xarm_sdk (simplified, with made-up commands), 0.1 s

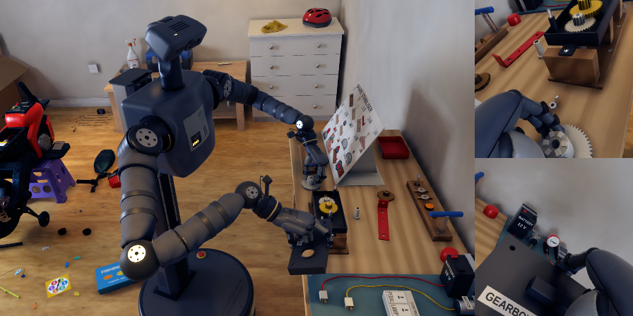R 561 -190 190, 34 3 -94, 93 14 34, 88, tips 15 -2 124, 24 101 125, 6 100 126, -10 43 56, -22 41 51. L 433 295 30, -12 -27 -96, -92 40 0, 24, tips 15 -28 124, 24 -66 125, 6 -67 125, -10 -41 64, -21 -39 58. Base. Camera 744 -943 990, -38 74 -56, 90 42 -6
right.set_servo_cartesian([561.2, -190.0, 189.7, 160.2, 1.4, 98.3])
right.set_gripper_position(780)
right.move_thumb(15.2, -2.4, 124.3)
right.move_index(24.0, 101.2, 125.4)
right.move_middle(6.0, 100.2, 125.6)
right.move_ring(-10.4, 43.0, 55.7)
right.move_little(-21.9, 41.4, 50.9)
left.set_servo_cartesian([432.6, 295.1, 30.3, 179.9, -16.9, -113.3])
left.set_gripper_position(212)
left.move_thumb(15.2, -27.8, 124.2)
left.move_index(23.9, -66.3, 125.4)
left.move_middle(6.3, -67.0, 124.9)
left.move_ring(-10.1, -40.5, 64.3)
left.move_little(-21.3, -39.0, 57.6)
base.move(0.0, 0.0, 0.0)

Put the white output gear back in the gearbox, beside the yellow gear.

right.set_servo_cartesian([561.1, -190.2, 190.1, 160.2, 1.4, 98.3])
right.set_gripper_position(647)
right.move_thumb(17.5, 49.6, 117.3)
right.move_index(22.2, 75.0, 128.4)
right.move_middle(5.4, 73.3, 123.3)
right.move_ring(-10.6, 43.3, 55.5)
right.move_little(-21.4, 41.3, 50.8)
left.set_servo_cartesian([432.7, 295.1, 34.2, 179.9, -17.0, -113.3])
left.set_gripper_position(79)
left.move_thumb(17.2, -45.7, 119.1)
left.move_index(22.8, -59.2, 123.4)
left.move_middle(6.1, -58.8, 122.5)
left.move_ring(-10.0, -40.5, 61.4)
left.move_little(-20.3, -40.0, 54.7)
